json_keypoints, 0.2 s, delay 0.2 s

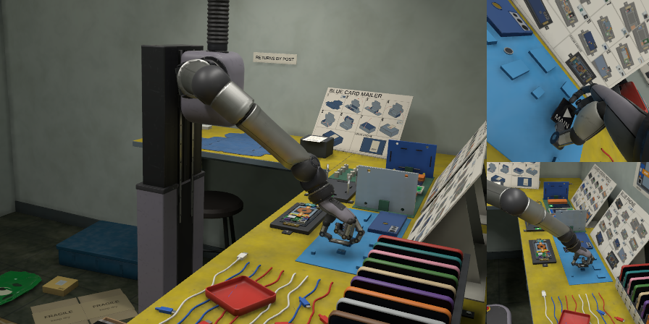R 541 -263 29, -1 0 -100, 100 1 -1, 27, tips 13 12 91, 14 67 92, 5 38 54, -9 35 48. Base. Camera 831 -1435 515, -42 88 -24, 90 44 4
{"arm": {"points": [542.1, -263.3, 149.5, 517.0, -263.3, 29.8, 564.4, -262.8, 29.2], "thumb": [13.0, 12.1, 91.0], "index": [13.7, 66.5, 91.6], "middle": [5.1, 37.7, 54.2], "ring": [-8.8, 35.1, 48.1]}, "base": [0.0, 0.0, 0.000]}

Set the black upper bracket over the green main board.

{"arm": {"points": [439.8, -182.6, 152.8, 423.1, -182.3, 32.9, 455.5, -181.9, 32.8], "thumb": [13.2, 15.3, 90.5], "index": [14.3, 61.2, 90.4], "middle": [5.1, 37.7, 54.1]}}
